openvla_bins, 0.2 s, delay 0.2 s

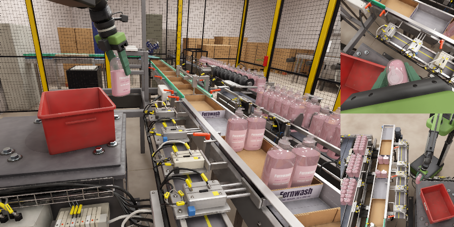R -190 -168 792, 18 76 63, 84 21 -50, 48. Camera 425, 3 -93 -36

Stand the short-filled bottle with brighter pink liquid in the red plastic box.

91 122 140 129 114 123 98
